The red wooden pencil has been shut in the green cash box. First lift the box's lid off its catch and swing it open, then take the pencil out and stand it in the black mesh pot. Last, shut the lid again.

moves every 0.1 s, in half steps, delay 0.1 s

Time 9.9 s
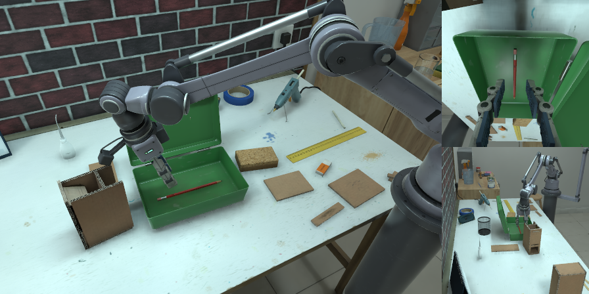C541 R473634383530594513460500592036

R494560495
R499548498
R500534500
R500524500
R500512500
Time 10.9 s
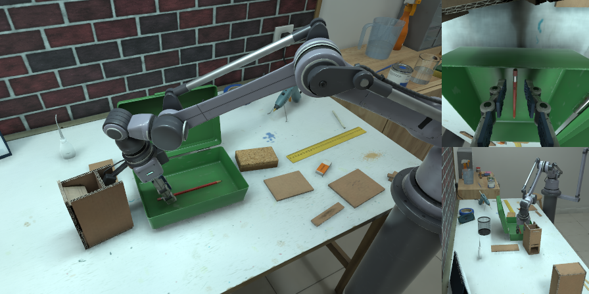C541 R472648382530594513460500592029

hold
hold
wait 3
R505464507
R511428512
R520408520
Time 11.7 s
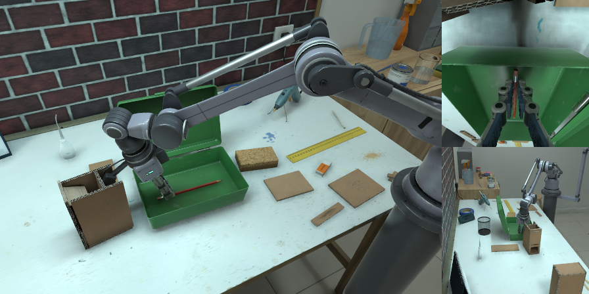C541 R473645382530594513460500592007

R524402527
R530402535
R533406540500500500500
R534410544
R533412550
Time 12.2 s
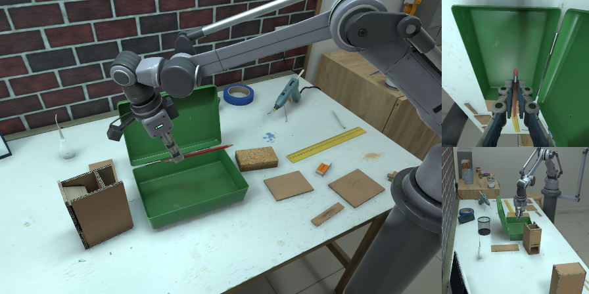C541 R479620390530595513460500592007

R533414553496498508500
R532418556491498519500
R531422561487498527500
R528424566487496529500
R524426571485496530500
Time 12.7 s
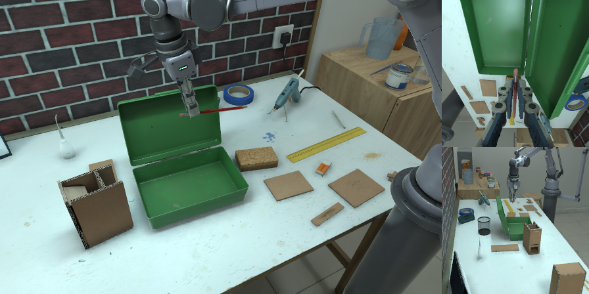C541 R488597404519598507459501591007

R519434575485496530500
R513442587487496529500
R505452593487496529500
R491472597485496530500
R478490600486496532500
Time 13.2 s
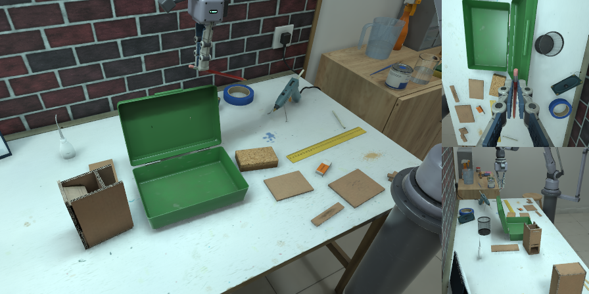C541 R493580426491599494455502589007

R460514592486496532500
R447534580487496529500
R437550560487496527500
R436550538489496525500
R458532517493498515500
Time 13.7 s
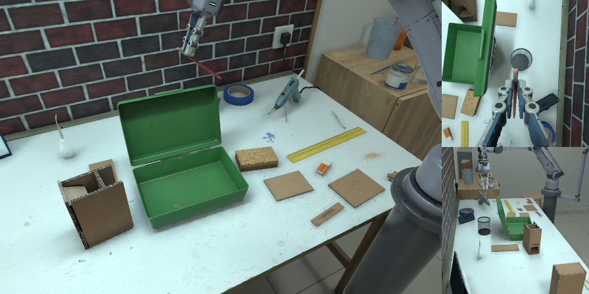C541 R483584447468593481451501587007

R485512506
hold
hold
R467494477494500512500
R433488457486500522500
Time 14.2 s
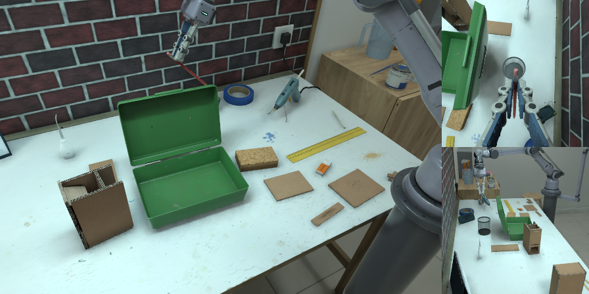C541 R476589451460588477450500587007

R418492448486500525500
R425502453486500525500
R442526463488500521500
R463548475490500517500
R483564490
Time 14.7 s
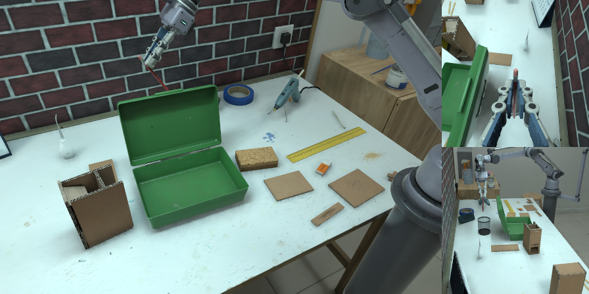C541 R458590439443575467450500586007

R500574500
R508576504500500500500
R509576506
R508566504
R504554502
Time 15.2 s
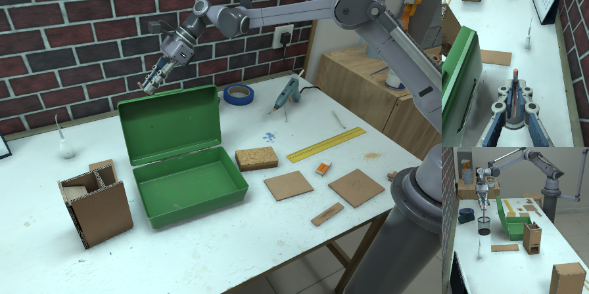C541 R457607438440572465450500587007

R503540500
R503528500
R503514500
hold
hold
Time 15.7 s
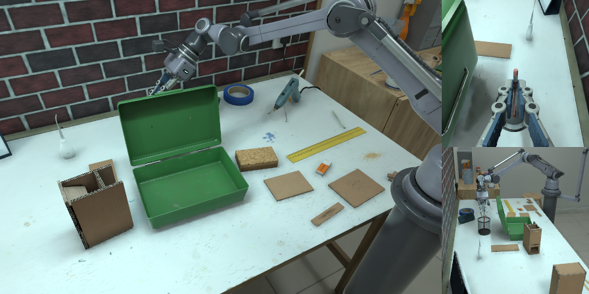C541 R458619439440572465450500587007

hold
R500500500500500500521
hold
hold
hold
hold
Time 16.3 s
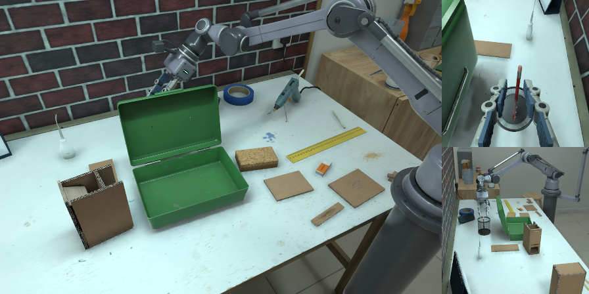C541 R458619439440572465450500587028

hold
R502476520498506497512
R506454540497514492523
R509452543495522486500
R504460534494528482518
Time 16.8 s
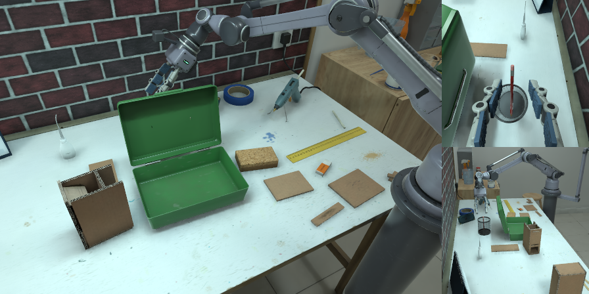C541 R459613444441574468456503590051

R503464528494532482500
R502464523494532482513
R502464520493532480500
R503462515493532480514
R504460509494532482500
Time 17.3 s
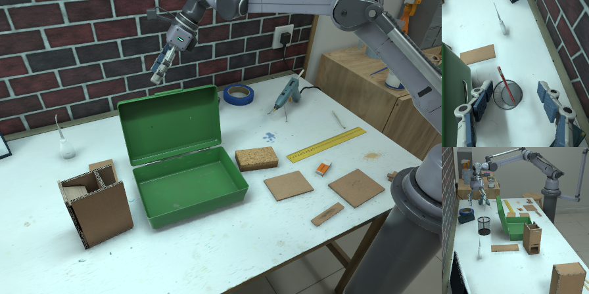C541 R460603451447582480485514598077

R507458503494530482500
R508460494493530480500
R511462487493532480500
R510464480493532480500
R510468473493532480500
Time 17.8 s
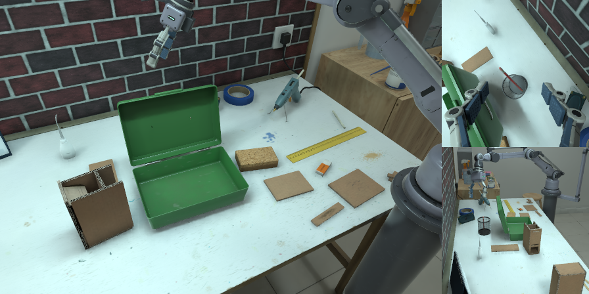C541 R462592450458590489517520597086

R511472467493532480500
R512476465493532480500
R512480465493530480500
R512484462493530480500
R514486461493532480500
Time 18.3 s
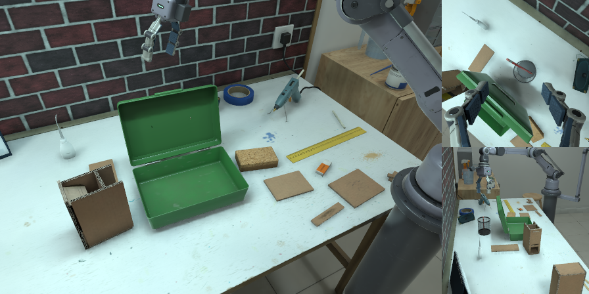C541 R465585441472596494548519586086

R513488459493532480500
R513492459493530480500
R513496456493530480500
R514498458493532480500
R511500457493532480500
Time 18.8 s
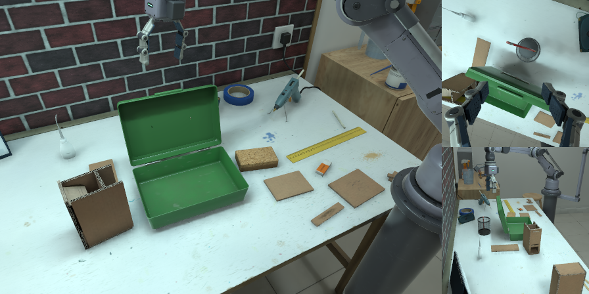C541 R469583430488599494573513567086

R513506459493532480500
R513512459493530480500
R510522463494526482500
R508528467495522486500
R506520481497512492500
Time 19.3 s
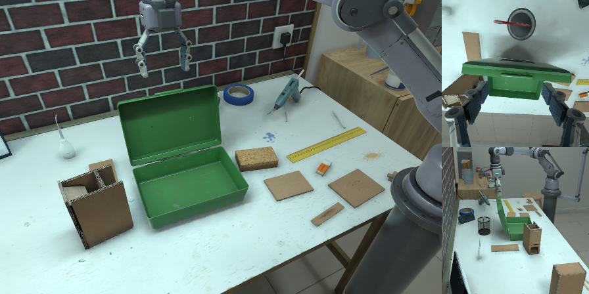C541 R472586419503599490590502544086

hold
R500502500499500498500
hold
R500500500
R500502500500500500497
